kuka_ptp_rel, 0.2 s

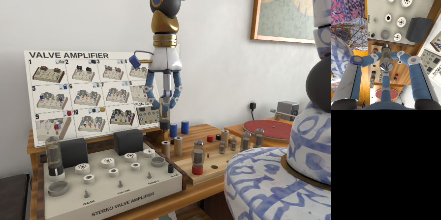R joints -56 8 -27 118 3 54 48, 396 185 1025, 1 -1 -100, 93 -36 1, 24, tips 0 -18 146, 17 11 146, -18 11 146. Torso joints 547. Base. Camera -84 456 1151, 84 -48 -25, -49 -87 1

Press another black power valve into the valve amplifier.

PTP_REL {A1 0.99, A2 5.06, A3 5.02, A4 -6.95, A5 0.87, A6 2.31, A7 -17.03}
GRIP(8.9)
